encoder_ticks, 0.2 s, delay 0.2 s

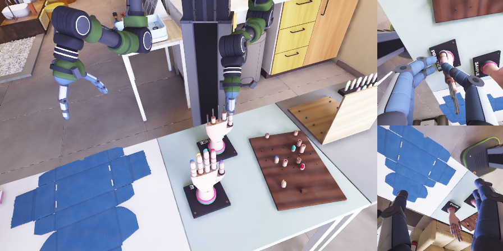R joints 3 14 115 -11 -91 -167, 562 -270 353, 0 0 -100, -94 35 0, 126, tips 0 -75 146, 12 74 147, -12 74 147. L joints -13 -23 126 -15 -65 -158, 371 178 198, 0 0 -100, 99 13 0, 10, tips 0 11 143, 12 -15 146, -12 -16 147. Torso joints 801. Base. Camera 1031 237 792, -67 -24 -71, -24 97 -10
2084,2211,3355,1921,1016,149,126,0,-75,146,12,74,147,-12,74,147,1898,1783,3481,1882,1304,255,10,0,11,143,12,-15,146,-12,-16,147,801,0,0,2048

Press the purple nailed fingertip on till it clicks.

2083,2216,3352,1920,1013,149,126,0,-75,146,12,74,147,-12,74,147,1902,1788,3473,1894,1287,247,53,0,47,148,12,-25,146,-12,-24,147,799,0,0,2048
